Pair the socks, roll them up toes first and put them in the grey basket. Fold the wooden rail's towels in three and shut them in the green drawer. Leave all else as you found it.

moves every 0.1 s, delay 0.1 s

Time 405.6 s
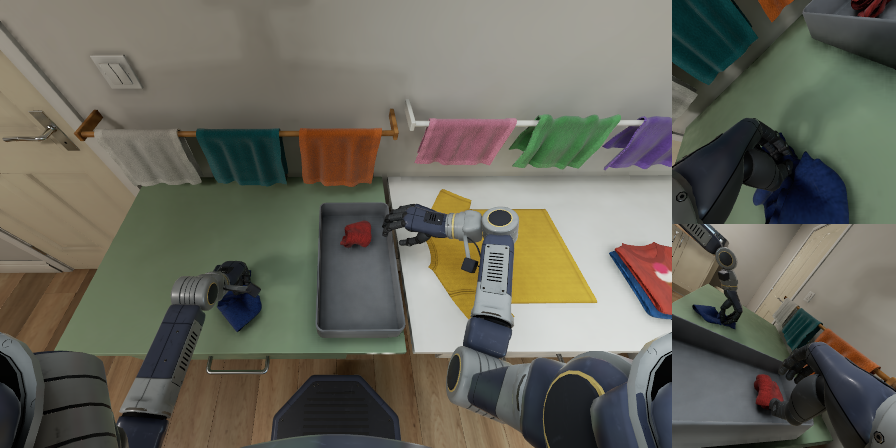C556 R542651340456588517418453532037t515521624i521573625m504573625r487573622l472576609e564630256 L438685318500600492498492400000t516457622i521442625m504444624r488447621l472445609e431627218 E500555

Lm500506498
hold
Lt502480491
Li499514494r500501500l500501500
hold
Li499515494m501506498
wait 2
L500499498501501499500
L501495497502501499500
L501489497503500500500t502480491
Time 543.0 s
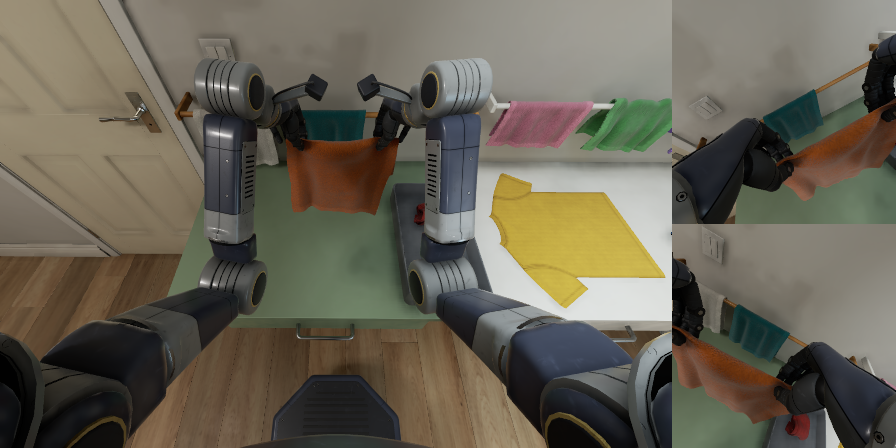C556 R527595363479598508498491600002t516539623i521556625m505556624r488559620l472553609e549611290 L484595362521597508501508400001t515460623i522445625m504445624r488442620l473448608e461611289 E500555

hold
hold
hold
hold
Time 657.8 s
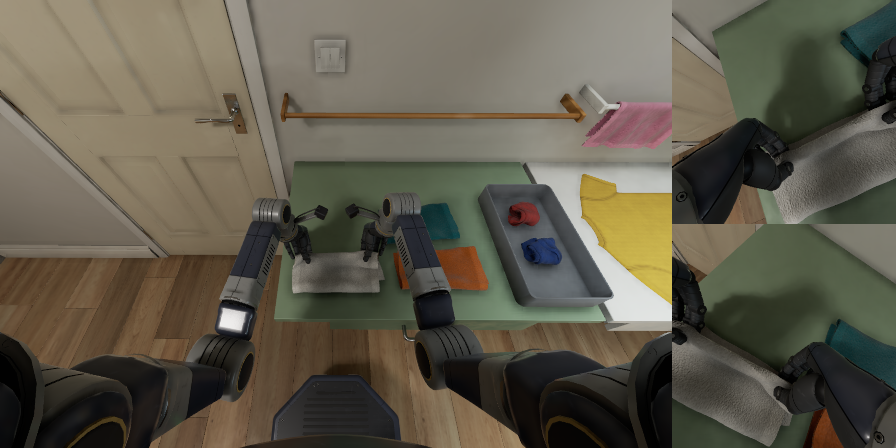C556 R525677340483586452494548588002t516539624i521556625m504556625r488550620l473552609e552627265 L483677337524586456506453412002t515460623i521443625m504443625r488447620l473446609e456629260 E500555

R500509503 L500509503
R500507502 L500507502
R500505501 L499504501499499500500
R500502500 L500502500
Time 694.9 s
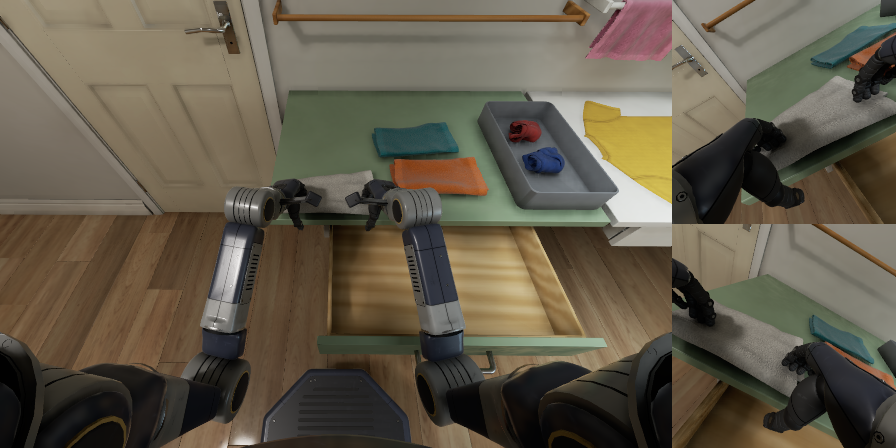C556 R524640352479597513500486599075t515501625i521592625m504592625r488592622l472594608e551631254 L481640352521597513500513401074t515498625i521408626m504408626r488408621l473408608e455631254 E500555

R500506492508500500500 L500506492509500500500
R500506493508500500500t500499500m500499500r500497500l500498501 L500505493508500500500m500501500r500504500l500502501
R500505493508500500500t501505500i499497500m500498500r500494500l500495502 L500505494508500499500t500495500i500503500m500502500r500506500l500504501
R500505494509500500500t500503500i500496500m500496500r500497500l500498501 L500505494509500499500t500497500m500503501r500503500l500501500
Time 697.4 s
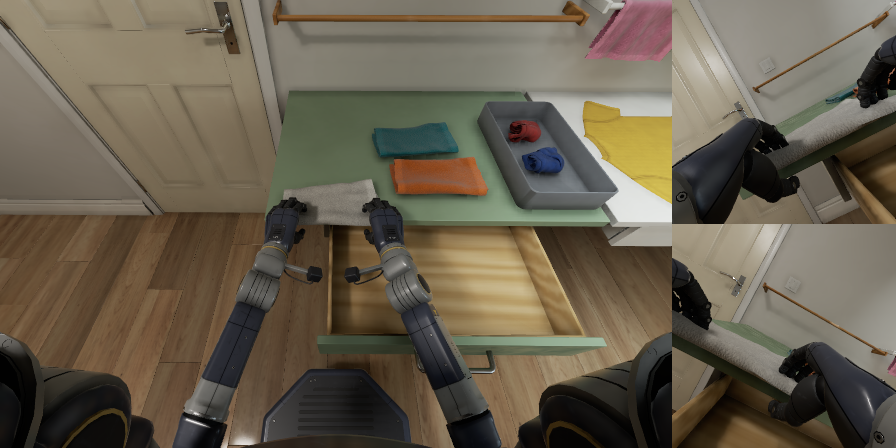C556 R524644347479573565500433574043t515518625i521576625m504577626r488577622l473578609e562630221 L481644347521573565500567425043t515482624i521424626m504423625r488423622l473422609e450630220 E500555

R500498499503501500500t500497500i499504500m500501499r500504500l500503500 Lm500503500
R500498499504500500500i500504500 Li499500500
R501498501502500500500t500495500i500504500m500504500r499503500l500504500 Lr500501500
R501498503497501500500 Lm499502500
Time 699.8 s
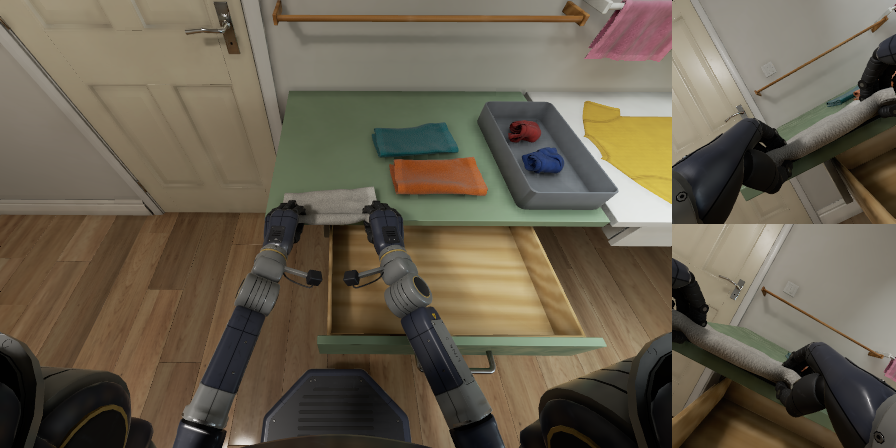C556 R524642346479571567500431572005t518545619i521566625m504565624r487564622l473566609e563630220 L481642346520571568500569428007t516458620i521437624m504435624r487435622l473435609e450630217 E500555

R500499498t500514494r500496499 L500498498m500507498r500505499l500503500
R500499498t500513494i500483495l500498500 Lt502485493r500505499l500503500
Rt500511495l500498500 L500499499t501487495i499513497m501506499
Rt500510496i500485496r500497500 Lt501490496i499512497m501505499
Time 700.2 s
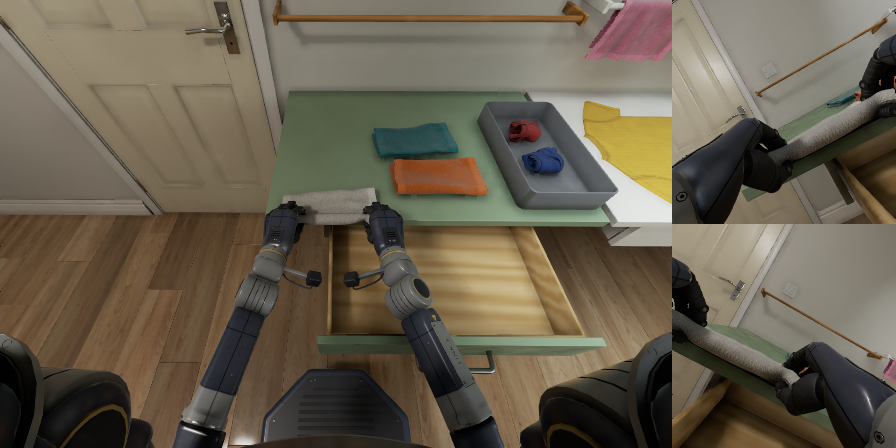C556 R523642345479571568500431572005t518545620i521565625m505563625r487561622l473562609e563630219 L481642345520571568500569428006t516458621i521437625m504437624r487439622l473439609e450629217 E500555

Rt499508497i500486496m500496498 Lt500491497i500511497r500504500l500501500
Rt499506498i499487497m500496499 Lt500493498i500509497m500504499l500502500
Rt499505499i499488497l499499500 Lt500496499i500507498m500503499
Lt500497499m500502499
Rt500512495i500485495m500495498r500497499l500499500 Lt501489496i500511497m500504498
Rt500513494i500485495m500494498l500499500 Lt501483494i500514496m500506498r501503499
Rt500513494 Lt501483493
Lt501483493i499513495m500506498r501504499
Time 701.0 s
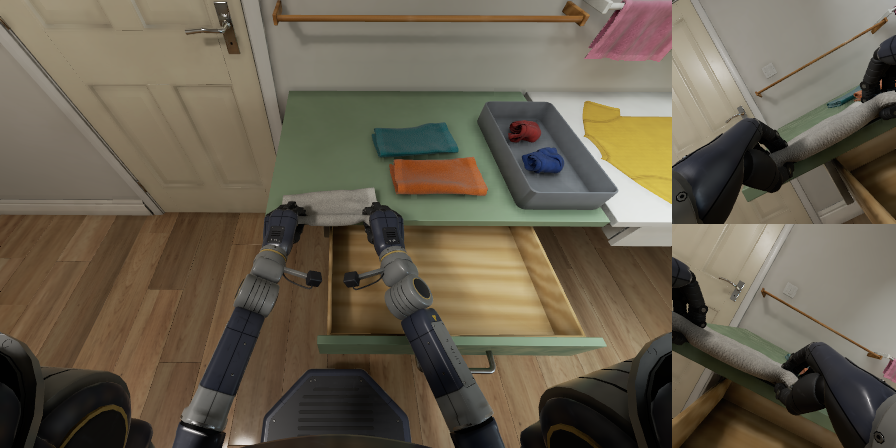C556 R523642345479570568500431572005t517543621i521564626m504562625r487559622l472559609e563630219 L481642345520571568500569428006t516460623i521439626m504438625r488441622l473442609e450629217 E500555

Ri499484495 Lt501482493i499514495m500506498l500501500
Lr500504499
hold
R501498499l500499500 L500499498i499515495m500507497r500504499l499501500
R501495499499500500500 L500496498499500499500t501482492r501505498
R501492498498500500500 L500493497
R500490497498500501500t500514495 L500490497498499500500r500504498
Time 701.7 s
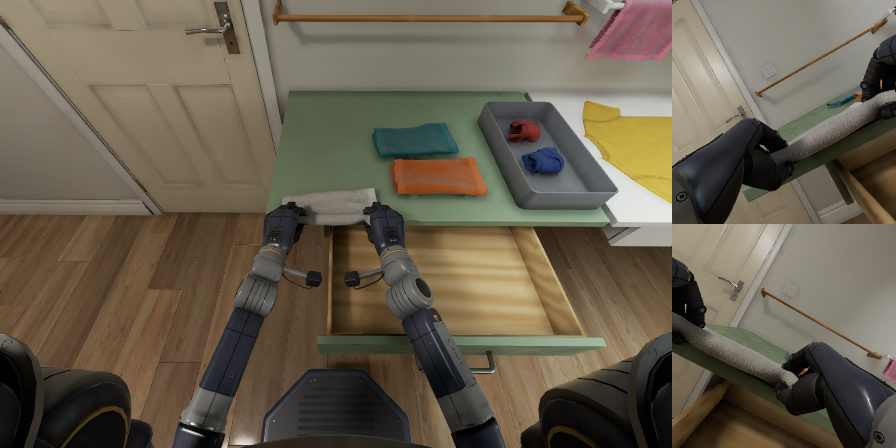C556 R524640345479571567500431573005t517543621i521564626m504562625r487558622l472559609e564630220 L481640345521571567500568427006t516460623i521439626m503439625r488443622l472443609e449629217 E500555

R500488496497500501500 L499488496497499500500
R500487496497500500500t500514494r500499500 L500487495497500500500
R500486496497500500500i500484495m500494498r500498500 L500487495497500500500l500501500
R500485495497500500500t500514494l500499500 L500486495497500500500
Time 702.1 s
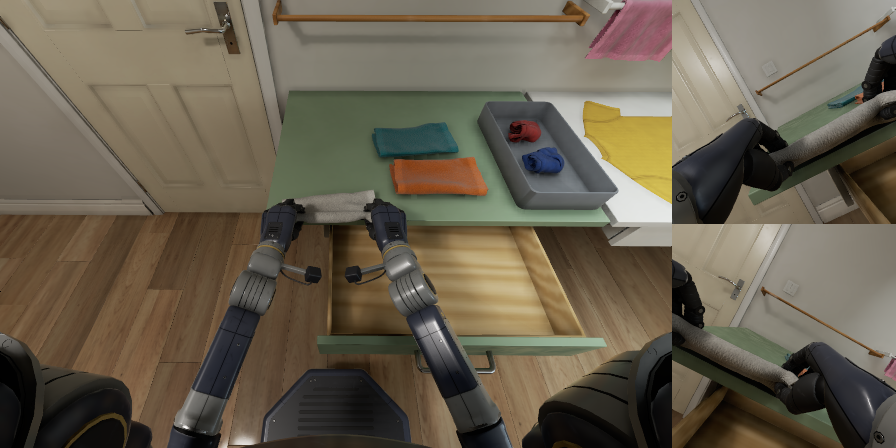C556 R524636343479574564500435576004t517543621i521564626m504562625r487557622l472559609e565630221 L481636343520574564501565424006t516460623i521439626m503439625r487445621l472443609e448629217 E500555

R500485495497500500500 L500485495497500500500
R500486495496500500500 L500486495496500500500
R500487494496500500500i499483495 L500487495496500500500
R500488494496500500500m500494497 L500488494497500500500m501507498
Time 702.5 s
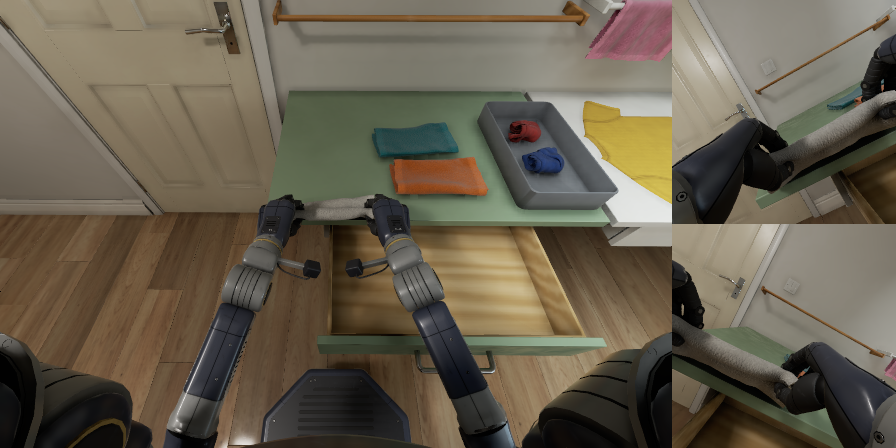C556 R524630342478577560500439579004t518543622i521564626m504561625r487556622l472558609e565630222 L481631341520577560501561421006t516460623i521439626m503439625r487445621l472444609e448630218 E500555

R500490493496500500500t500515493 L500489493497500500500
R500491492497500500500t500516493m500493497r500499500l500499500 L500491492496500500500t501481492
R500492490497500500500i499484494 L500492490496500500500i499516494
R500493489497499500500 L500493489497500500500
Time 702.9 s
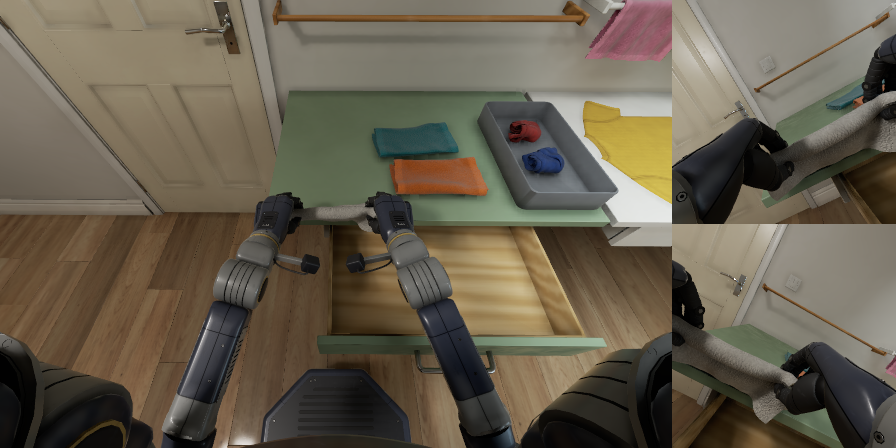C556 R524626339479581555500443582005t517542622i521563626m504561625r487556622l473557609e565630223 L481626338520580556501557418005t517460623i521439626m504440625r487445621l472444609e448630219 E500555

R500494488497499500500 L500494488497500500500
R500495488497500500500i499484494 L500495488497500500500
R500497490 L500497490
R500498492499500500500 L500498492499500500500
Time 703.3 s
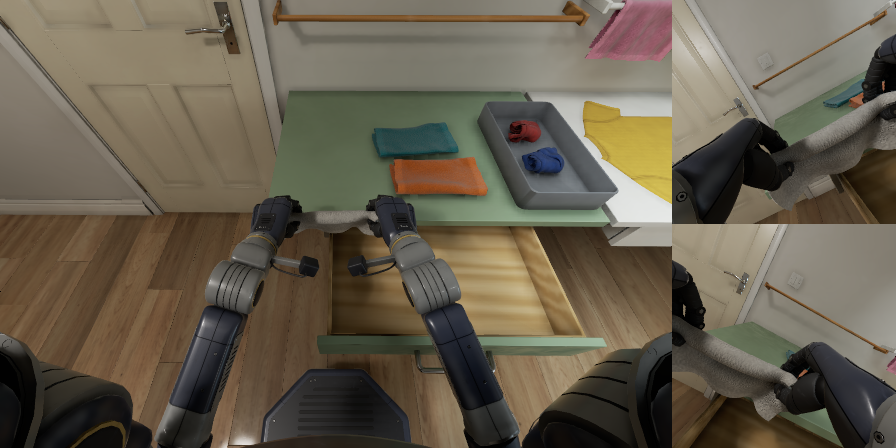C556 R524624334478583551499447585004t517542622i521563626m504561625r487556622l473557609e566630222 L481624333520583552501553415005t516460623i521439626m504440625r487445621l472444609e447630218 E500555

R500498495499500500500
R500499498 L500499498
hold
hold
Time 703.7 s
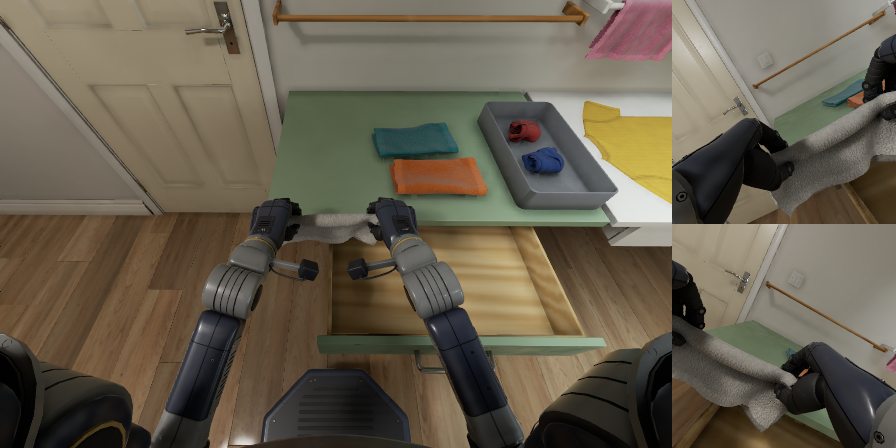C556 R524623332478584550499449586004t517542622i521563626m504561625r487556622l473557609e567630221 L481623331520583551501552415005t516460623i521439626m504440625r487445621l472444609e447629217 E500555

hold
hold
hold
hold
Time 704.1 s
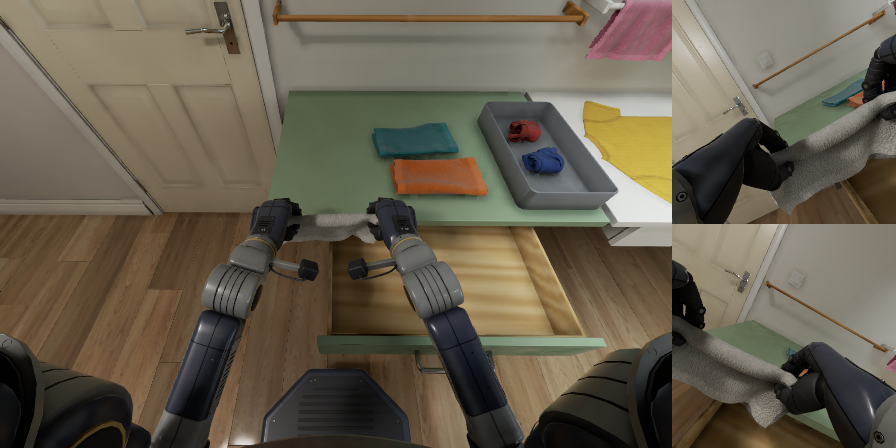C556 R524623332478584550499449586004t517542622i521563626m504560625r487556622l473557609e567630221 L481623331520584551501552415005t516460623i521439626m504440625r487445621l472444609e447629217 E500555

hold
hold
hold
hold
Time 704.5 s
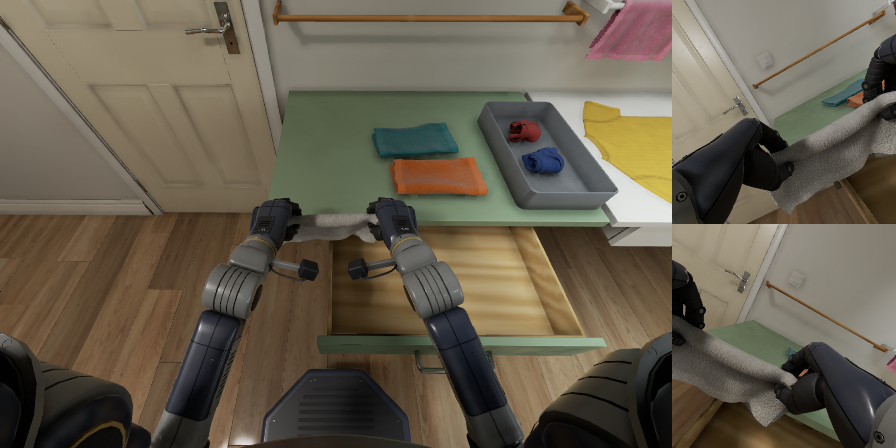C556 R524623332478584550499449586004t517542622i521563626m504560625r487556622l473557609e567630221 L481623331520584551501552415005t516460623i521439626m504440625r487445621l472444609e447629217 E500555

hold
hold
hold
hold
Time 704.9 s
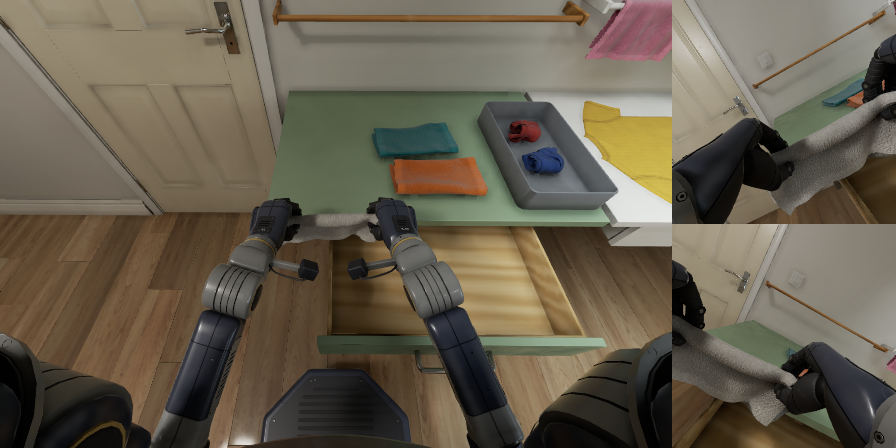C556 R524623332478584550499449586004t517542622i521563626m504560625r487556622l473557609e567630221 L481623331520584551501552415005t516460623i521439626m504440625r487445621l472444609e447629217 E500555

hold
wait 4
B500495500
B500484500
B500469499
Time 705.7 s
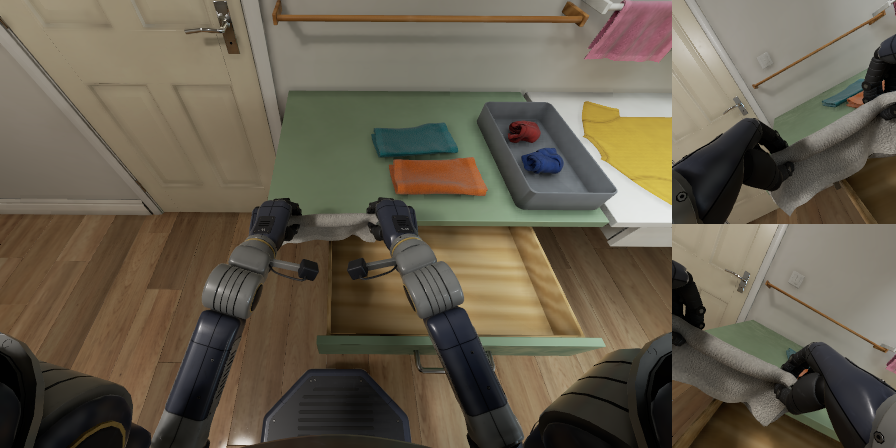C556 R524623332479584550499449586004t517542622i521563626m504560625r487556622l473557609e567630221 L482624331521583551501552415005t516460623i521439626m504440625r487445621l472444609e447629217 E500555

B500455499
B500447498
B500444498
B500448499
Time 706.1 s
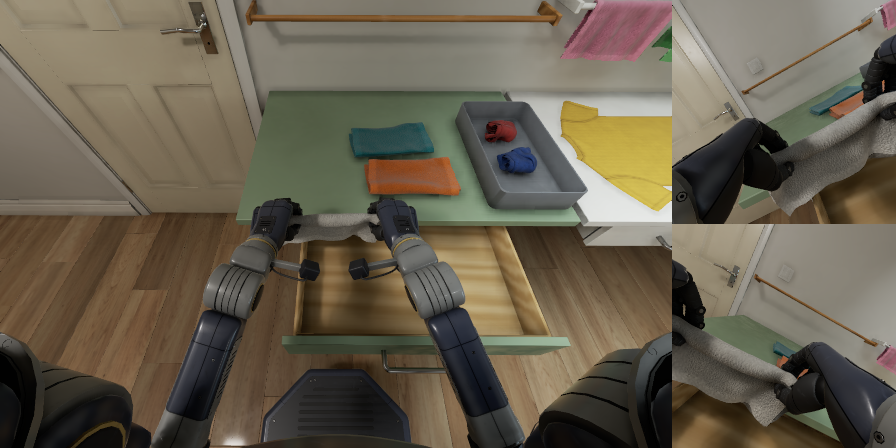C556 R524623332478584550500449586004t517542622i521563626m504561625r487556622l473557609e566630221 L481623331520584551501552415005t516460623i521439626m504440625r487445621l472444609e446629217 E500555

B500456500
B500468499
B500483499
hold
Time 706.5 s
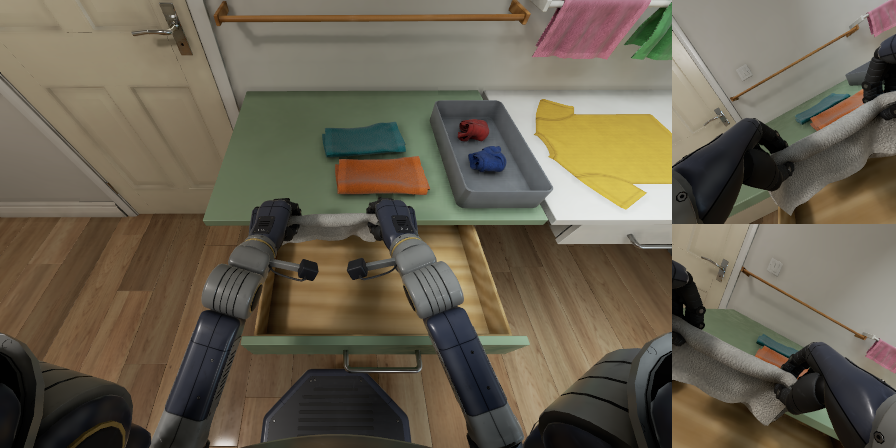C556 R523623332478584550499449586004t517542622i521563626m504561625r487556622l473557609e565630221 L480623331520584551501552415005t516460623i521439626m504440625r487445621l472444609e445629217 E500555

hold
hold
hold
hold
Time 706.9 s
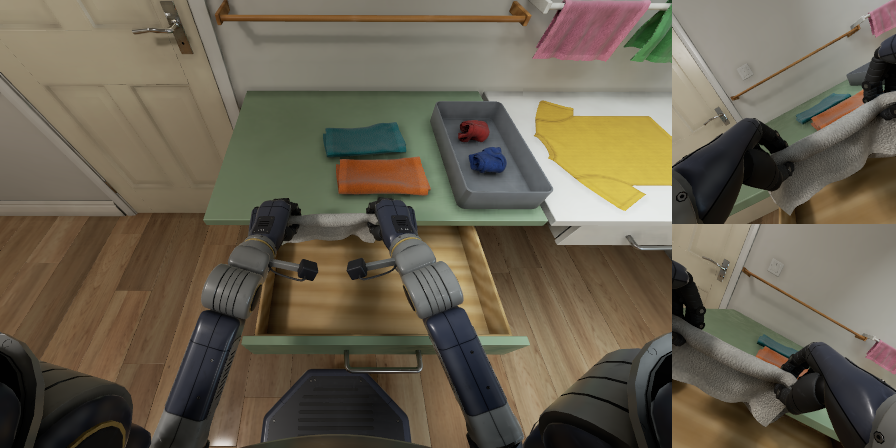C556 R524623332479584550499449586004t517542622i521563626m504561625r487556622l473557609e567630221 L481623331521583551501552415005t516460623i521439626m504440625r487445621l472444609e448629217 E500555

hold
hold
hold
hold
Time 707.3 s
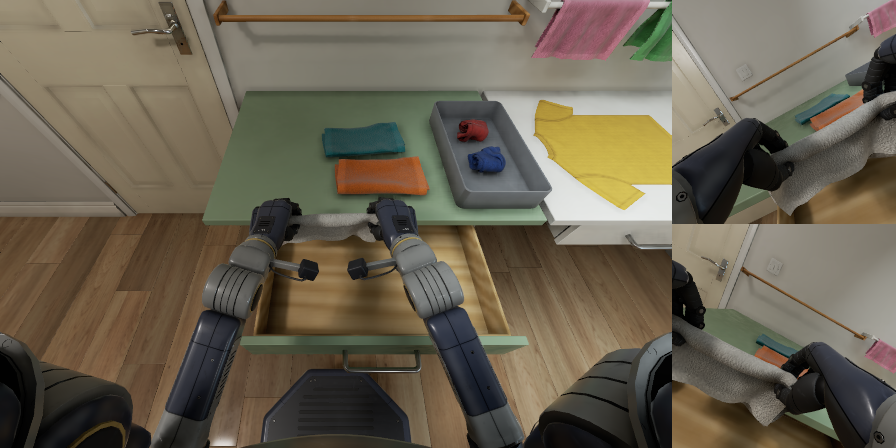C556 R524623332478584550499449586004t517542622i521563626m504561625r487556622l473557609e566630221 L481623331520584551501552415005t516460623i521439626m504440625r487445621l472444609e447629217 E500555

hold
R500502500 L500501500
R500504501 L500504501
R500506502501500500500 L500506502501500500500
